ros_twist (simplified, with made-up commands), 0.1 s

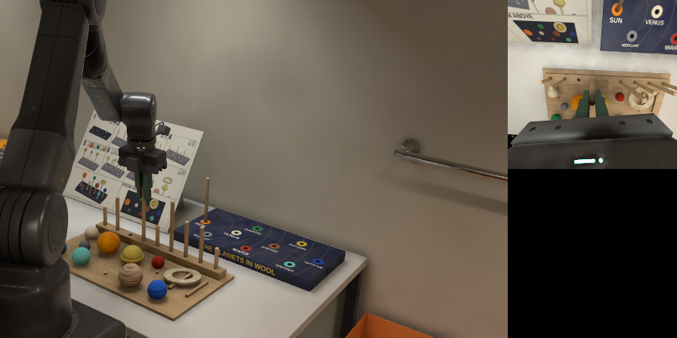R 574 190 158, 9 1 -100, 11 -99 0, 9. Base. Camera -483 -713 731, 82 46 -34, 51 -86 7

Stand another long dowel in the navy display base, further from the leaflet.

twist: {linear: {x: 0.086, y: -0.072, z: 0.111}, angular: {x: -0.02, y: 0.01, z: -0.04}}
gripper: {position: 0.000}
cmd_vel: {linear: {x: 0.000, y: 0.000}, angular: {z: 0.00}}
